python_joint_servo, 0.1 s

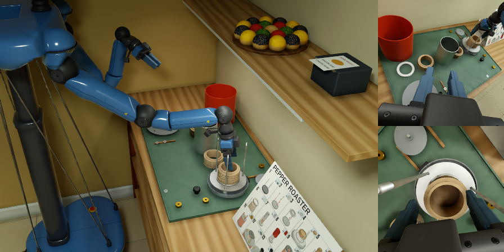R joints 22 53 49 -2 -90 9, 703 -482 142, 18 -11 -98, -53 -85 0, 86. L joints -7 22 143 32 -111 0, 502 52 374, 61 -58 -55, -62 -78 13, 28. Torso joints 716. Base. Camera 158 -1654 1156, 24 80 -55, 96 -28 1
right.servo_j([0.391, 0.925, 0.852, -0.037, -1.566, 0.158])
right.gripper.move(0.086)
left.servo_j([-0.118, 0.388, 2.496, 0.567, -1.935, -0.004])
left.gripper.move(0.028)
torso.move(0.716)
base.move(0.000, 0.000, 0.000)

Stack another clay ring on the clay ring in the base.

right.servo_j([0.329, 0.954, 0.870, -0.053, -1.628, 0.204])
left.servo_j([-0.116, 0.388, 2.496, 0.569, -1.934, -0.005])
